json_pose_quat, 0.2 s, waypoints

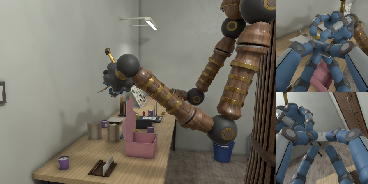R 683 82 395, 6 100 -2, 24 -3 -97, 29, tips 0 -25 179, 24 0 179, 0 24 179, -24 0 179. L 647 140 419, 45 -85 -28, -15 -38 91, 5, tips 0 12 178, 12 0 178, 0 -12 178, -13 0 178. Base. Camera 316 1092 514, 23 -96 -14, -97 -23 0
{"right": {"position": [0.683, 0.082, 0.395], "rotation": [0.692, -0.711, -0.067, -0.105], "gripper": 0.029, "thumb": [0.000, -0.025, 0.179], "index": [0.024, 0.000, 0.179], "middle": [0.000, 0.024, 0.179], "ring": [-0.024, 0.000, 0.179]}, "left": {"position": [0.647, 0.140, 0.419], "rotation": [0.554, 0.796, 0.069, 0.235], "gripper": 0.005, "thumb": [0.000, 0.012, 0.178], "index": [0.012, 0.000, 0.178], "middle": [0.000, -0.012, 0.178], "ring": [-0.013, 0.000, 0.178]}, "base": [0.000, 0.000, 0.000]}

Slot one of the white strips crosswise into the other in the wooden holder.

{"right": {"position": [0.684, 0.092, 0.396], "rotation": [0.692, -0.711, -0.066, -0.107], "thumb": [0.000, -0.024, 0.179], "index": [0.025, 0.000, 0.179], "middle": [0.000, 0.025, 0.179]}, "left": {"position": [0.647, 0.139, 0.419], "rotation": [0.553, 0.796, 0.069, 0.235], "gripper": 0.000, "thumb": [0.000, 0.002, 0.173], "index": [-0.002, 0.000, 0.170], "middle": [0.002, 0.000, 0.171], "ring": [0.000, 0.004, 0.170]}}
